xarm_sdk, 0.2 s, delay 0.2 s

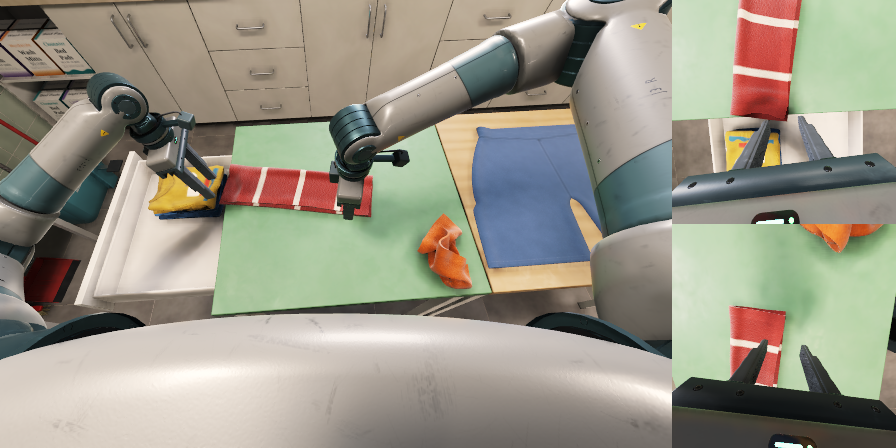R 457 -34 911, 13 -2 -99, -98 14 -13, 60. L 516 333 906, 0 -18 -98, -99 -17 3, 52. Base. Head 0 63. Camera 118 2 1468, 45 0 -89, 0 -100 0
right.set_servo_cartesian([457.2, -34.4, 911.0, -172.7, 0.1, -98.1])
right.set_gripper_position(397)
left.set_servo_cartesian([516.0, 332.9, 906.0, 178.0, -10.4, -80.0])
left.set_gripper_position(345)
base.move(0.0, 0.0, 0.0)
head.move(0.0, 63.1)

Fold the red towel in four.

right.set_servo_cartesian([479.3, -4.7, 912.2, -174.6, 0.3, -97.2])
left.set_servo_cartesian([533.5, 344.0, 908.5, 165.6, -14.8, -63.6])
